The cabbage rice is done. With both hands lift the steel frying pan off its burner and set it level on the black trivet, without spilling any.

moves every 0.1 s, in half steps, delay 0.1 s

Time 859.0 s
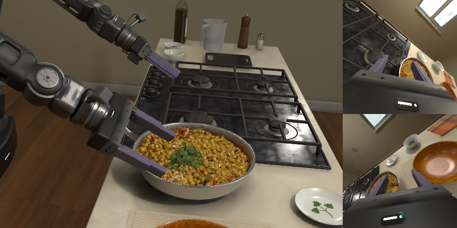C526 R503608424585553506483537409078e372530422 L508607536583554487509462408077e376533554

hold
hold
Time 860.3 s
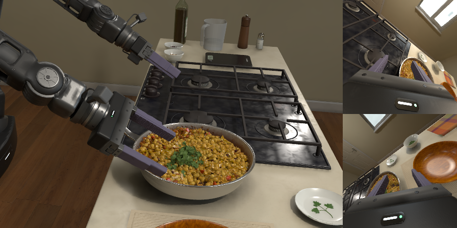C526 R503607424585553506483537409078e372530423 L508607536583554487509462408077e376533554

hold
hold
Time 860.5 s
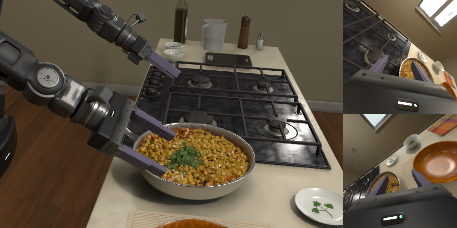C526 R503607424585553506483537409078e372530423 L508607536583554487509462408077e376533554

hold
hold
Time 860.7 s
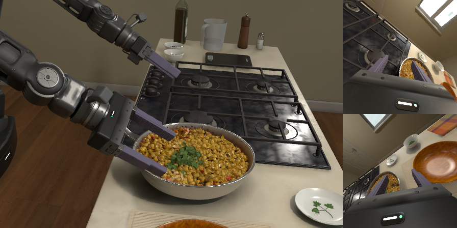C526 R503607424585553506483537409078e372530423 L508607536583554487509462408077e376533554

done
